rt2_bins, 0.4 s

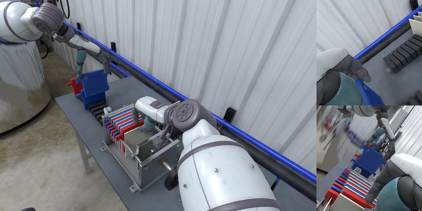R 605 -81 180, 2 42 -91, 3 91 42, 3, tips 21 41 153, 24 75 154, 9 55 90. L 610 282 231, 2 -1 -100, -99 12 -2, 108, tips 22 7 154, 30 -113 156, 6 -130 154. Base. Camera 323 -443 605, 57 57 -59, 74 -66 9

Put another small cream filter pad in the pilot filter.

0 128 138 133 133 126 131 248 128 128 128 128 128 128 128 128 129 128 91 181 128 128 128 56 127 129 127 128 128 128 128 128 128 128 128 128
